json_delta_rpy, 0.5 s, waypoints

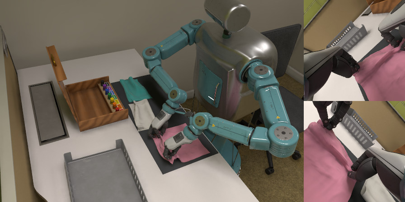R 486 110 17, 0 4 -100, 99 14 1, 8, tips 15 31 124, 18 45 124, 4 63 124. L 499 257 56, 0 -4 -100, -100 7 0, 0, tips 12 -46 121, 21 -48 124, 4 -54 125. Base. Camera 914 838 955, -35 -67 -65, -91 42 5

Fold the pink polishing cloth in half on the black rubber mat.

{"right": {"position": {"x": 3.3, "y": -2.4, "z": 13.1}, "rotation": {"roll": 0.1, "pitch": -0.4, "yaw": -0.8}, "grip": 0.00, "thumb": {"thumb_x": 1.8, "thumb_y": 13.5, "thumb_z": -4.0}, "index": {"index_x": 1.5, "index_y": -8.0, "index_z": -3.5}, "middle": {"middle_x": 0.0, "middle_y": -0.7, "middle_z": 0.0}}, "left": {"position": {"x": 4.4, "y": 0.4, "z": 14.0}, "rotation": {"roll": -0.1, "pitch": -0.6, "yaw": 0.0}, "thumb": {"thumb_x": 6.2, "thumb_y": -20.9, "thumb_z": -11.0}, "index": {"index_x": -1.8, "index_y": 14.6, "index_z": -8.1}, "middle": {"middle_x": 0.2, "middle_y": 8.6, "middle_z": -4.3}}, "base": {"forward": 0.0, "left": 0.1, "turn_left": 0.0}}
